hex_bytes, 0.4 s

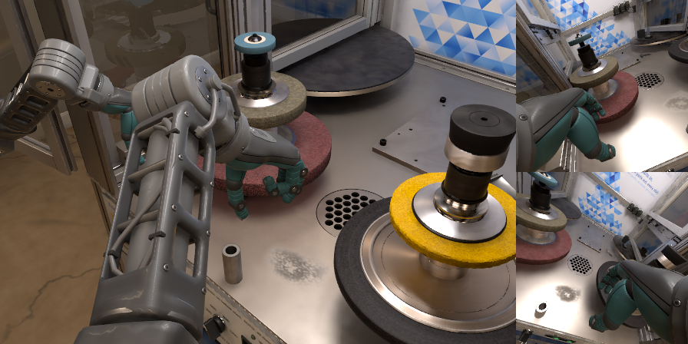R -8 432 502, 0 100 0, 83 0 55, 52, tips 15 13 124, 24 80 125, 6 80 125, -10 40 66. L -209 510 748, 18 97 -13, -68 3 -73, 57, tips 15 -11 124, 24 -83 125, 6 -83 125, -10 -40 66. Camera 680, -2 61 79, 100 4 0

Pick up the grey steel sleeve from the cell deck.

A798F983F8097F9A267448008008008008008008008008008008008009A48DCA07858B39745672800800800800800800800800800800800800
